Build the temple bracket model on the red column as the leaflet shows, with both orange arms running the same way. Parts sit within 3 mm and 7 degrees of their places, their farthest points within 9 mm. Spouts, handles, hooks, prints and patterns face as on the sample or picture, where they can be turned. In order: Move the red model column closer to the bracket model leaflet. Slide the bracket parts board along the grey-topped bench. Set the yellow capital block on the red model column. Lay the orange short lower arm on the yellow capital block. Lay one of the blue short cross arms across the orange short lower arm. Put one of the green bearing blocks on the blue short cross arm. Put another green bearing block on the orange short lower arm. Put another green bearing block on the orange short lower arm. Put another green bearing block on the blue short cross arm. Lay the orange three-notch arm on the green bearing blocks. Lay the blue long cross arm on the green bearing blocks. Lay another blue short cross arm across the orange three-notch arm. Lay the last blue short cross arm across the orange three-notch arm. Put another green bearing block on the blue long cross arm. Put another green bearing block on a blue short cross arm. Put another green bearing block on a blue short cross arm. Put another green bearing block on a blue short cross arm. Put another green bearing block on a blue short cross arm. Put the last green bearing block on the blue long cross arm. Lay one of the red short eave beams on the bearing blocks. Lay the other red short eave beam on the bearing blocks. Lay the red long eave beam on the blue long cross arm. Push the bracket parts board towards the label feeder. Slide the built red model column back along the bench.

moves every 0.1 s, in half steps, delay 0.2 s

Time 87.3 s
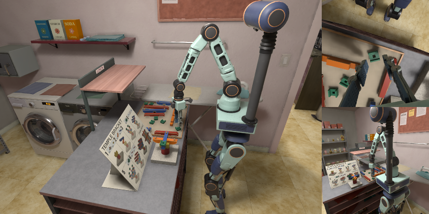C531 R527695528499600500533500406043e569547532

R500500500
hold
R500506500
R500514498
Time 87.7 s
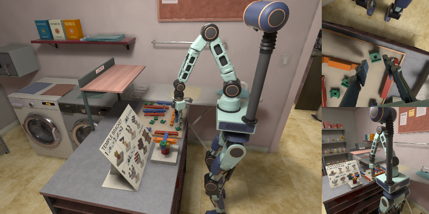C531 R527695529500600500532500405043e569547532

R498526498
R498536500
R500536500
R500532500
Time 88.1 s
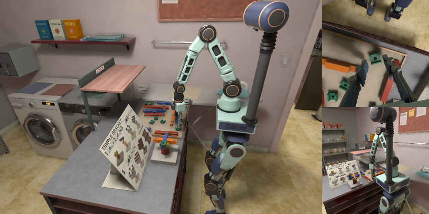C531 R527698528500600500532500405043e565549532

R500522500
R500514500
R500506500
hold
